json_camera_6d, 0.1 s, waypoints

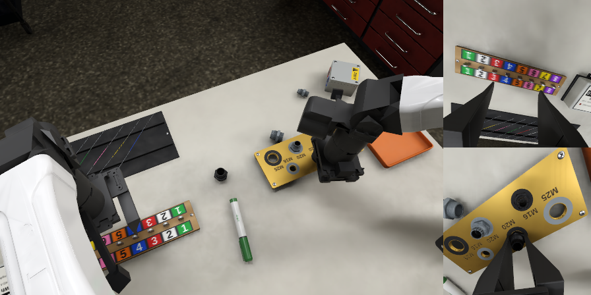R 234 15 640, 3 47 88, 100 -3 -1, 23. L -192 167 481, -2 49 87, -88 40 -25, 75. Camera 612, -3 -47 -88
{"right": {"position": [0.234, 0.015, 0.640], "rotation": [-0.022, -0.882, 0.470, 0.999, -0.033, -0.015], "gripper": 0.023}, "left": {"position": [-0.192, 0.167, 0.481], "rotation": [0.473, 0.772, -0.424, -0.881, 0.402, -0.249], "gripper": 0.075}}

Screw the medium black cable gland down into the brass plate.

{"right": {"position": [0.235, 0.015, 0.641], "rotation": [0.086, -0.880, 0.467, 0.996, 0.063, -0.064], "gripper": 0.013}, "left": {"position": [-0.192, 0.167, 0.481], "rotation": [0.472, 0.773, -0.424, -0.881, 0.402, -0.249], "gripper": 0.075}}
